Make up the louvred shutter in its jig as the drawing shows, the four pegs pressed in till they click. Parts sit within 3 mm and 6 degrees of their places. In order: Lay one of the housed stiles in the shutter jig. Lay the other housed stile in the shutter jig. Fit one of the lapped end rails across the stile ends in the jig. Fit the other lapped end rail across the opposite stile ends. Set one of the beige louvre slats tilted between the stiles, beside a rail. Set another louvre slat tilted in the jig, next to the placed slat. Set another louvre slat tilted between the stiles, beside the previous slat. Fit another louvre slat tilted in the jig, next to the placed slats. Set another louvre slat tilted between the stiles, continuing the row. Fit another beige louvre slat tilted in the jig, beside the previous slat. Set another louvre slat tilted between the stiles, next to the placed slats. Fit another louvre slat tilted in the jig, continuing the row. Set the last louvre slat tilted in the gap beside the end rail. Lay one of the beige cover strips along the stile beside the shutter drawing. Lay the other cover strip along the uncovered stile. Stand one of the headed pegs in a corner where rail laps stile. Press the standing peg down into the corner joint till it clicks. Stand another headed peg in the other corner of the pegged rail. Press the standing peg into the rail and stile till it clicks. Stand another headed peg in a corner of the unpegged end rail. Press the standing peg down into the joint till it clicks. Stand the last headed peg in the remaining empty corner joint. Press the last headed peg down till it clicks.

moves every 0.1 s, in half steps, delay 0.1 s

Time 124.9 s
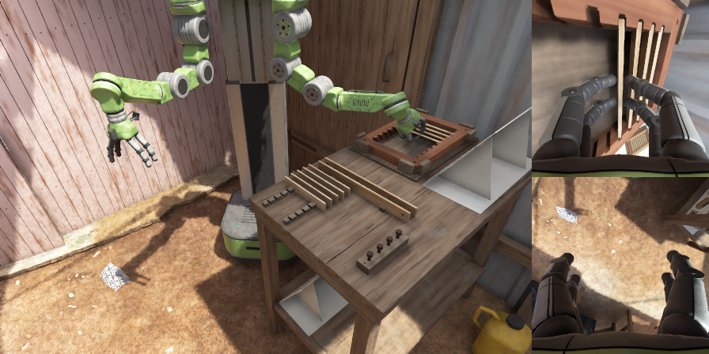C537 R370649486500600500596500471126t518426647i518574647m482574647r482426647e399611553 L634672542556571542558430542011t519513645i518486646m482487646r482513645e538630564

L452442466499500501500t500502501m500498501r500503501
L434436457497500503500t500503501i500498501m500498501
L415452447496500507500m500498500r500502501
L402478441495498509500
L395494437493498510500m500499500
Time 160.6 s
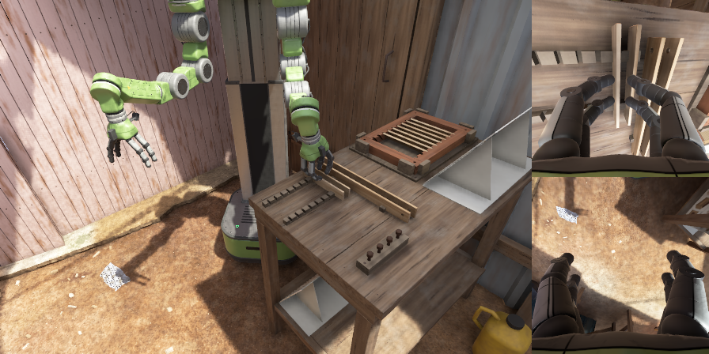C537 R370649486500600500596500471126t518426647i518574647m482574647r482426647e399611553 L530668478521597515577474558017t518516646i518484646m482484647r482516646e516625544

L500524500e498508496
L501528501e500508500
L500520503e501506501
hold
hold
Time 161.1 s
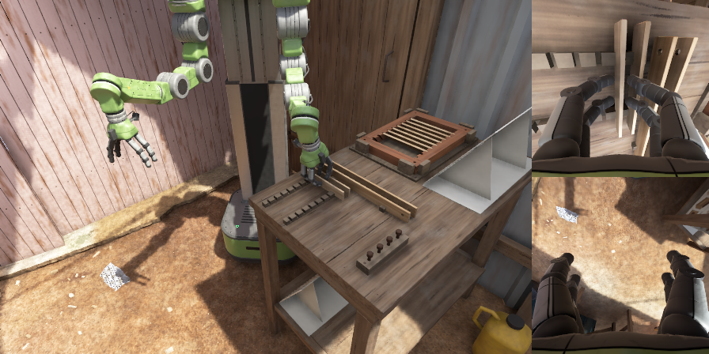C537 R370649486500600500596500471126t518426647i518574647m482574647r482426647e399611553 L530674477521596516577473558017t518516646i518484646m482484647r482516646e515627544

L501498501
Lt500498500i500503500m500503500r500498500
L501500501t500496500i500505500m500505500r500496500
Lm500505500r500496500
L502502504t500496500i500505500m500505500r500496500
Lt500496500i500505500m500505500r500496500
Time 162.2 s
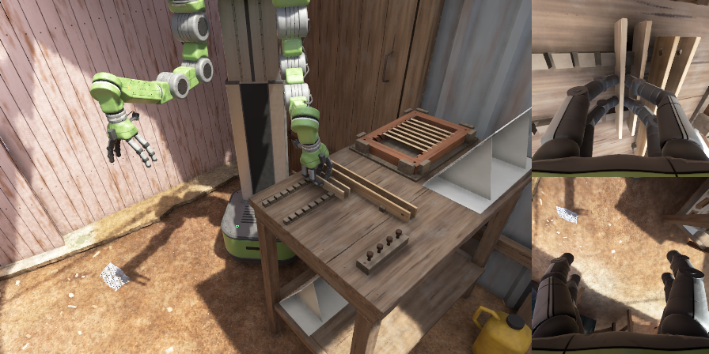C537 R370649486500600500596500471126t518426647i518574647m482574647r482426647e399611553 L530675478521596516577473558002t518510646i518492646m482492646r482510646e516627544

L502488504t500474484i500537474
L502470504r500463474
L504448504m500537474
L519426512503500497500
L537420522504500493500
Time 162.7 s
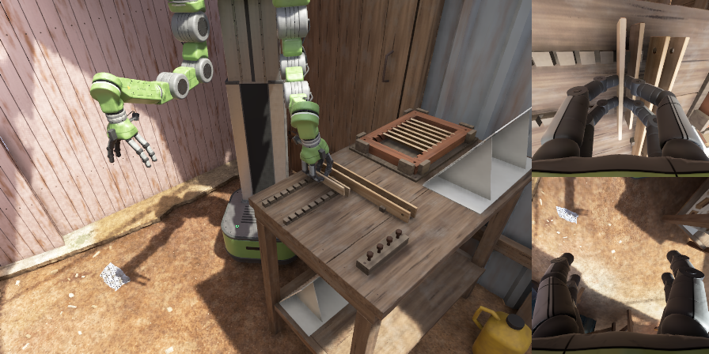C537 R370649486500600500596500471126t518426647i518574647m482574647r482426647e399611553 L531667478521596516577473558000t518508645i518492645m482492646r482509645e516620544

L569444538510500487500
L595478551514500483500
L608496558514500480500
L609500559515500478500
L609498559515500478500
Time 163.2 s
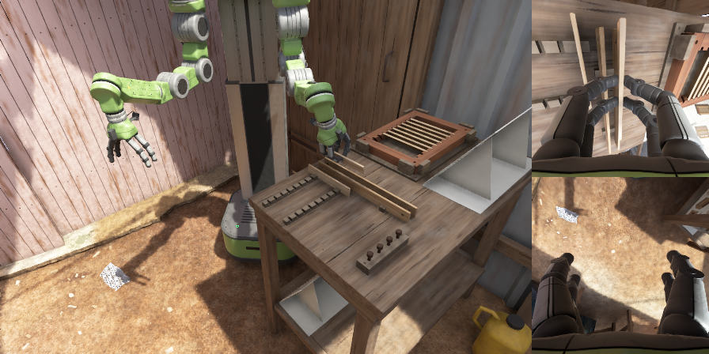C537 R370649486500600500596500471126t518426647i518574647m482574647r482426647e399611553 L553658490534591524573459555000t518508645i518492645m482492646r482509645e520615551

L608498560513500477500
L608498560513500477500
L606498559512502478500
L609500559514502480500
L606502559514500480500
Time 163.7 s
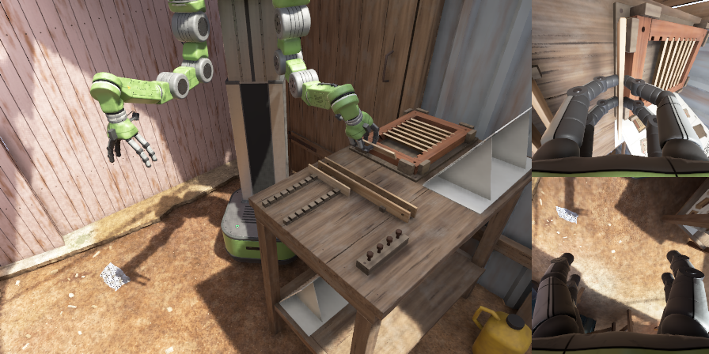C537 R370649486500600500596500471126t518426647i518574647m482574647r482426647e399611553 L582657506550580534564440548000t518508645i518492645m482492646r482509645e525621556

L596514555511500480500
L583526548508502486500
L558532538505502491500
L533528523
L513518512500500497500
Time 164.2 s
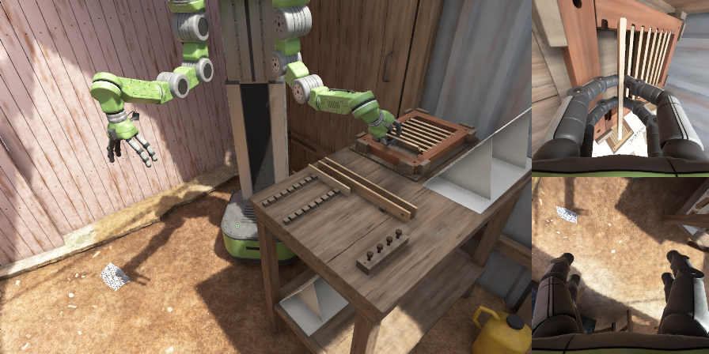C537 R370649486500600500596500471126t518426647i518574647m482574647r482426647e399611553 L603662518558571540557429542000t518508645i518492645m482492646r482509645e528627559

hold
L500500503
hold
Le499476504
Le499474504
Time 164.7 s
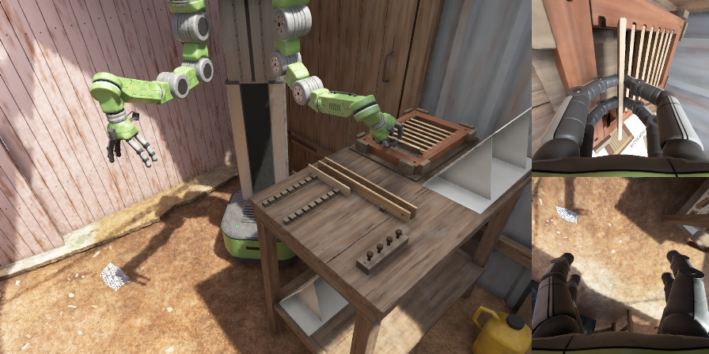C537 R370649486500600500596500471126t518426647i518574647m482574647r482426647e399611553 L604664519559570540556429543000t518508645i518492645m482492646r482509645e528627560

hold
hold
L503508506
L509514508501500501500
L503510511
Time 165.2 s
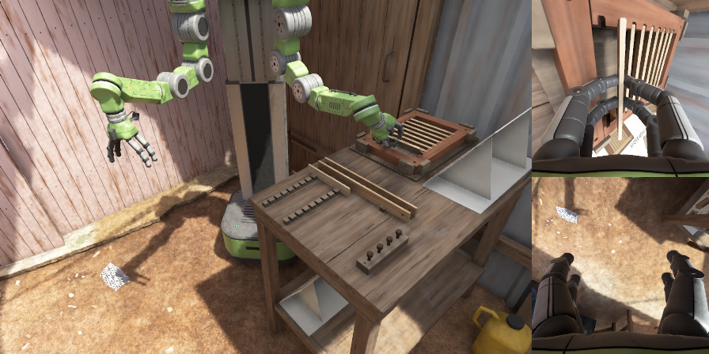C537 R370649486500600500596500471126t518426647i518574647m482574647r482426647e399611553 L604665519559570540556429543000t518508645i518492645m482492646r482509645e528626560

L498504511
L497502509501498501500t500476485i500538473m500538473r500464476
L502502504
L502504504503496503500
L503504506502496504500
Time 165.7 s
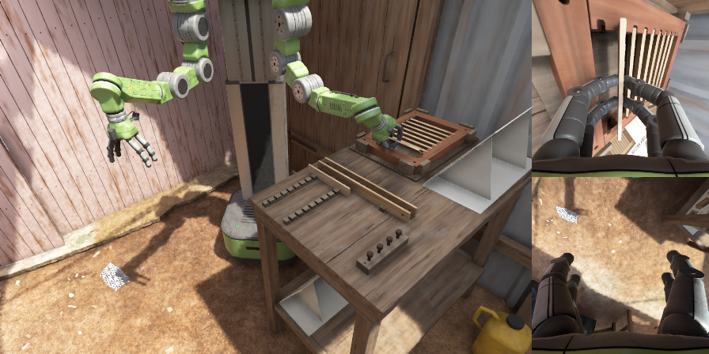C537 R370649486500600500596500471126t518426647i518574647m482574647r482426647e399611553 L605667521558570542556429542000t518508645i518492646m482492646r482508645e529626560

L506504505496498510500
L509504505488500516500
L509504505485500519500
L507504507485500519500
L507504507486500520500
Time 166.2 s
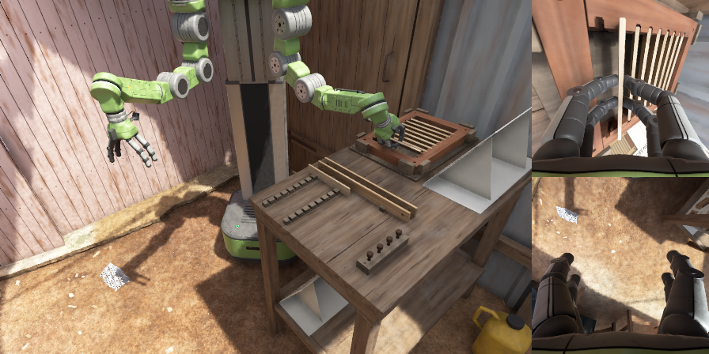C537 R370649486500600500596500471126t518426647i518574647m482574647r482426647e399611553 L607668521548579537564439547000t518508644i518492646m482492646r482508645e531625560

L506506505488500519500
L503504503492500512500
Lt500477487i500539471m500539471r500465477
hold
hold
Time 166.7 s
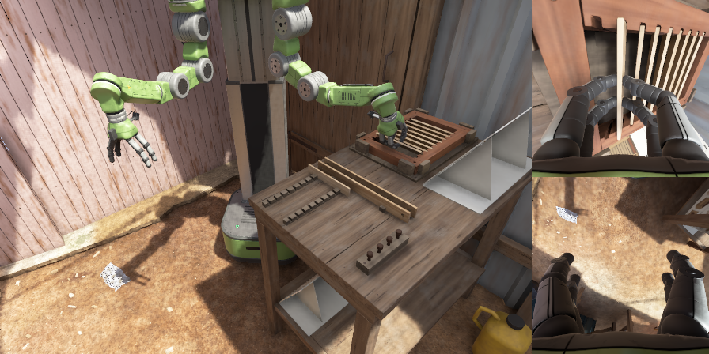C537 R370649486500600500596500471126t518426647i518574647m482574647r482426647e399611553 L608669522540586531570450551000t518507644i518491646m482492646r482508644e533624561

L499500501t500488495i500522488m500522488r500481491
L500500503t500500499i500501500m500501500r500499500
Lt500501500i500499500m500499500r500501500
Lt500501500i500499500m500499500r500501500
Lt500502500i500499499m500499499r500501500
L501496501t500502500i500498499m500498499r500502500
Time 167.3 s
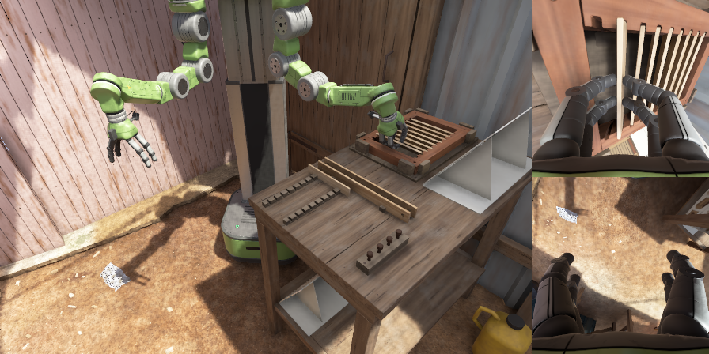C537 R370649486500600500596500471126t518426647i518574647m482574647r482426647e399611553 L608669522539587531570450551006t518510644i518488647m482489647r482510645e533624561

L503496503
L502496504
L500496503i500497500m500497500r500502500
Lt500503501m500497500r500503501
Lt500504501r500503501
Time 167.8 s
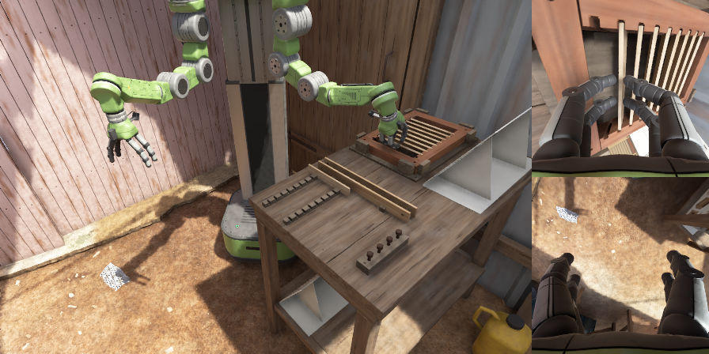C537 R370649486500600500596500471126t518426647i518574647m482574647r482426647e399611553 L608668522539587531570450551011t518512645i518485646m482486646r482513645e533624561

Lt500504501r500503501
Lt500502502r500502501
Lt500501501
Li500499500
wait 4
L487478493
L470454483
